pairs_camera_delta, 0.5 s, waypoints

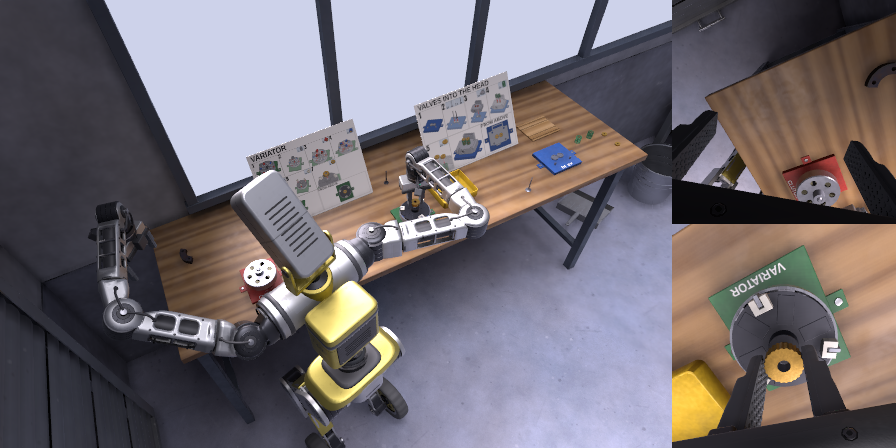R 283 -82 1687, 9 64 76, -98 20 -5, 31. L -568 107 1393, 9 64 77, 21 -77 61, 110. Base. Camera 1371, -9 -63 -77

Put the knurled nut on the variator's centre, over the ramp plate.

R: position x=+1 y=+2 z=+2 rotation rx=+0.0 ry=+0.1 rz=+0.1 grip=-10 | L: position x=+0 y=+0 z=+0 | base forward=+0 left=+0 turn_left=+0.0
